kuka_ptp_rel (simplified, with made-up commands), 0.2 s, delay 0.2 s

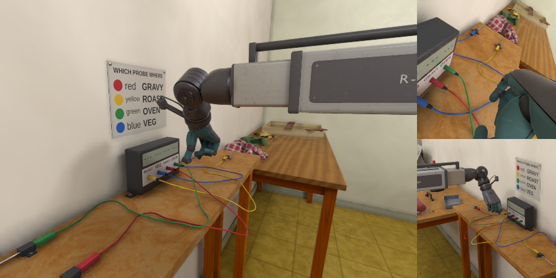R joints -24 87 80 -32 -81 98, 639 164 94, 11 15 -98, 39 -92 -10, 21, tips 16 20 105, 16 76 105, 6 36 86, -8 31 77, -18 32 68. Torso joints 708. Base. Camera 180 510 293, 74 -64 -22, -65 -76 3

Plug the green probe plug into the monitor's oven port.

GRIP(20.7)
SET_middle({middle_x 0.3, middle_y 0.1, middle_z 0.9})
